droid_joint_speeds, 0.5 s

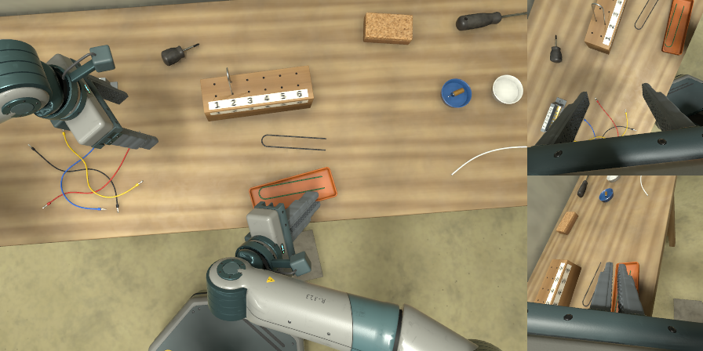R joints 97 -14 -102 104 52 -101 -16, 555 195 160, 75 -5 -66, -49 -71 -51, 9. L joints 21 101 -9 117 106 -80 11, 453 522 244, 23 -13 -96, -25 -97 7, 91. Torso joints 708. Camera 446 222 956, 11 9 -99, 65 -76 0

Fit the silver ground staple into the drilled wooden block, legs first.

[0.23, 0.38, 0.16, 0.16, 0.16, 0.07, -0.25, 0.93, 0.05, -0.31, -0.30, -0.30, -0.03, 0.57, -0.83, 0.49, 0.000]
